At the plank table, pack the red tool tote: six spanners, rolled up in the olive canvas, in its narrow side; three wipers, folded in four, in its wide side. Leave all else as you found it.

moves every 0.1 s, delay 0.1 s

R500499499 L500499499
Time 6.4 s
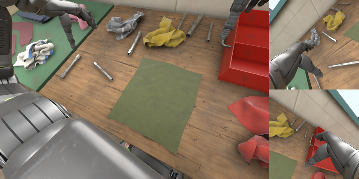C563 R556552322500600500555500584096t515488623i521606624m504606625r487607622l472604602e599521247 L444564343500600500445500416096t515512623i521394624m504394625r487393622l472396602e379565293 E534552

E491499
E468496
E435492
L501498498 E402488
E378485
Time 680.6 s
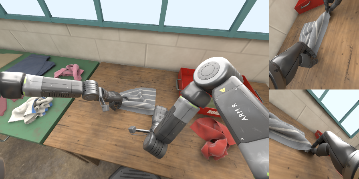C549 R532636328520581555527441576000t511540625i517548624m507544564r490541557l479540552e561556310 L473641338494600495419492442000t515463625i516443626m506457574r490460566l479461559e393553301 E504546

Rr499501499l500501499 L495500485
Rr499501499 L495500485
Rr499502499 L496500486
L497499487
Rr500501500 L497496490501500500500
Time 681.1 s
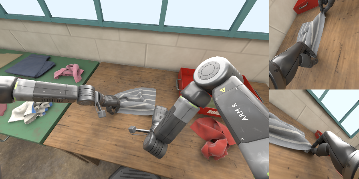C549 R532636328520581555527441576000t511540625i517548624m507545563r490543556l478542551e561556310 L471641331494600495419492442000t515463625i516443626m506457574r490460566l479461559e389553297 E504546

L498493494501500499500
L500491497501500498500i500501500
L501491498501500498500
L501494499
L501497499501500500500
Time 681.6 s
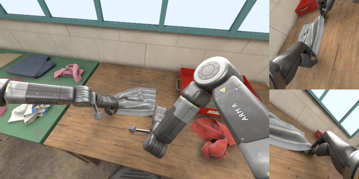C549 R532636328520581555527441576000t511540625i517548624m507545563r490543556l478542551e561556310 L470638329496600497419495442000t515463625i516444626m506457574r490460566l479461559e386553294 E504546

hold
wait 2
Rt505519493i503484493m500500501l500500501 Li500499500
R501499500t505511496i502493497m500499505r500499502l501499503 L502499500500501500500t500502500i500498500
Rt504499499i499506500m500499509r500499505l501498507 L503498501
R501498501t504502500i499505501m499501507r500498506l500498505 L504498502501501499500i500498500
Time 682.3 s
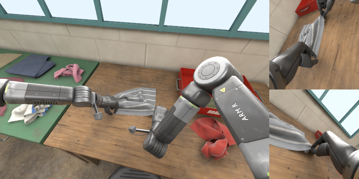C549 R532636328520581555527441576000t511539625i518548625m507544564r490543557l478541552e561556310 L470638329496600497418495443000t515463625i516443626m506457574r490460566l479461559e386553294 E504546

R501498501t504497500i497510501m499500506l500499503 L504499502501502499500t500502500i500497500
R501498501t504497500i498508501r500500502l500500502 L504499502
R502499501501500500500t503491499i498512499r500500502 L504498502501501499500t500503500i499497500
R502500501502500499500t500498500i499502500r500500502l501500502 L504498501501501499500
R501500502502500499500t499495500i499504500r500500502 L504499501500502499500t500503500i499497500
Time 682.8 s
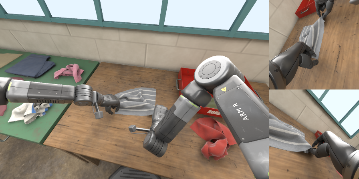C549 R532635329520581555528441576002t516535624i516560625m506544574r490541563l478539558e561556310 L472638330497600498417497445003t515467625i516440625m506457574r490460566l479461559e387553295 E504546

R500500502502500500500t499496500i500503500r500500502 L504499502i500498500
R499500503502500500500t500493500i500506500 L504499502501502500500t500503500i500496500
R499500503t500495500r500499501 L504499501t500502500i500498500
R498499504502500499500 L504499501501501499500t500503500i499496500
R498499505 L504498501501501499500i499498500
